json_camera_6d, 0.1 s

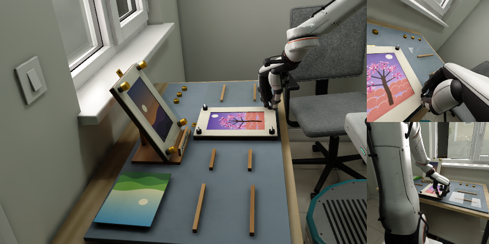R 317 -68 1303, 10 89 45, -33 -40 86, 6, tips 21 50 176, 34 82 178, 8 73 176, -14 61 80, -31 59 72. Base. Camera 632, -10 -88 -47
{"arm": {"position": [0.317, -0.068, 1.303], "rotation": [-0.937, 0.238, -0.254, -0.333, -0.397, 0.856], "gripper": 0.006, "thumb": [0.021, 0.050, 0.176], "index": [0.034, 0.082, 0.178], "middle": [0.008, 0.073, 0.176], "ring": [-0.014, 0.061, 0.080], "little": [-0.031, 0.059, 0.072]}, "base": [0.000, 0.000, 0.000]}

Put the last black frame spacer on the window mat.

{"arm": {"position": [0.318, -0.067, 1.304], "rotation": [-0.937, 0.240, -0.253, -0.332, -0.395, 0.857], "gripper": 0.008, "thumb": [0.021, 0.049, 0.176], "index": [0.034, 0.084, 0.179], "middle": [0.008, 0.075, 0.176], "ring": [-0.014, 0.061, 0.079], "little": [-0.030, 0.059, 0.072]}, "base": [0.000, 0.000, 0.000]}
